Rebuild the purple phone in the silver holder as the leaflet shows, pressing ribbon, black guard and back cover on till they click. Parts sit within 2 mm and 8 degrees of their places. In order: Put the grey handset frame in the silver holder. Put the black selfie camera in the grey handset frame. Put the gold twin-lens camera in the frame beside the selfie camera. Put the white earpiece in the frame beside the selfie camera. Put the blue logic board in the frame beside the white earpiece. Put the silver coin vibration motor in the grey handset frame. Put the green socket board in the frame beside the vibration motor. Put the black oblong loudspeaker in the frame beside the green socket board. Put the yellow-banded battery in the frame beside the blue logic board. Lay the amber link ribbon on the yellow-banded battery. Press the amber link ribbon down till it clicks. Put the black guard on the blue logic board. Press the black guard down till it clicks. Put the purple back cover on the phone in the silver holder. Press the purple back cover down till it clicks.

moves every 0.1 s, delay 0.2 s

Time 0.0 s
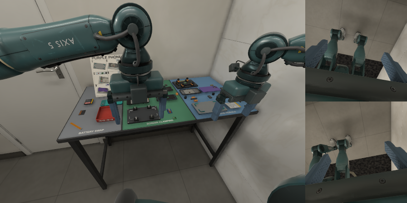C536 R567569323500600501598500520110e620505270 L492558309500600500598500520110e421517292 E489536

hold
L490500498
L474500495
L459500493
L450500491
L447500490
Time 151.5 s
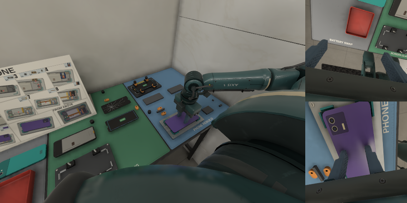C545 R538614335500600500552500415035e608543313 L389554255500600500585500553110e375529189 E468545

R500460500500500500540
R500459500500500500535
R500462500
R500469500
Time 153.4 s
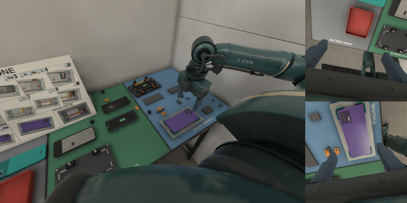C545 R537586335500600500552500415080e609539313 L389554255500600500585500553110e375529189 E468545

hold
hold
hold
hold
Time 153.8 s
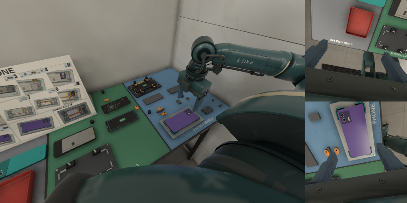C545 R537586335500600500552500415080e609539312 L389554255500600500585500553110e375529189 E468545

done
